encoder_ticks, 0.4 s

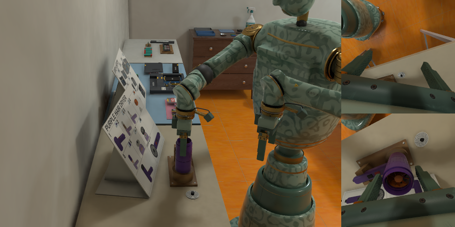R joints 71 -1 -61 60 95 -124 129, 547 -1 139, 1 0 -100, 57 82 1, 74. L joints 88 58 -81 124 126 -115 45, 394 243 222, 0 0 -100, 85 52 0, 110. Torso joints 356. Base. Camera 1128 947 780, -44 -80 -42, -88 48 2
2851,2035,1359,2730,3134,641,3511,74,3044,2708,1127,3454,3478,737,2558,110,356,0,0,2048

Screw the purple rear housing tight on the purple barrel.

2842,2033,1374,2736,3124,629,2956,74,3044,2708,1127,3454,3477,737,2558,110,356,0,0,2048
